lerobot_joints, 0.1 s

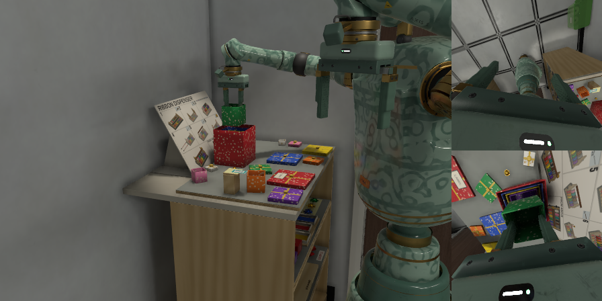R joints 103 76 -83 88 135 -127 0, 456 -508 240, 1 -1 -100, 84 -54 1, 48. L joints 143 72 -104 110 -126 146 -168, 379 379 368, 1 0 -100, 50 -86 0, 110. Torso joints 316. Base. Camera 664 1003 502, -11 -95 -28, -99 12 -3
{"right_j1.pos": 102.7, "right_j2.pos": 76.1, "right_j3.pos": -82.6, "right_j4.pos": 88.1, "right_j5.pos": 135.4, "right_j6.pos": -127.0, "right_j7.pos": -0.4, "right_grip.pos": 43, "left_j1.pos": 143.1, "left_j2.pos": 72.1, "left_j3.pos": -104.3, "left_j4.pos": 110.2, "left_j5.pos": -125.7, "left_j6.pos": 146.3, "left_j7.pos": -167.8, "left_grip.pos": 100, "t1.pos": 315.9, "forward.pos": 0.0, "left.pos": 0.0, "turn_left.pos": 0.0}

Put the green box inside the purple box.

{"right_j1.pos": 102.2, "right_j2.pos": 76.4, "right_j3.pos": -82.6, "right_j4.pos": 88.5, "right_j5.pos": 134.9, "right_j6.pos": -126.3, "right_j7.pos": -0.8, "right_grip.pos": 47, "left_j1.pos": 143.1, "left_j2.pos": 72.1, "left_j3.pos": -104.3, "left_j4.pos": 110.2, "left_j5.pos": -125.7, "left_j6.pos": 146.3, "left_j7.pos": -167.8, "left_grip.pos": 100, "t1.pos": 315.9, "forward.pos": 0.0, "left.pos": 0.0, "turn_left.pos": 0.0}
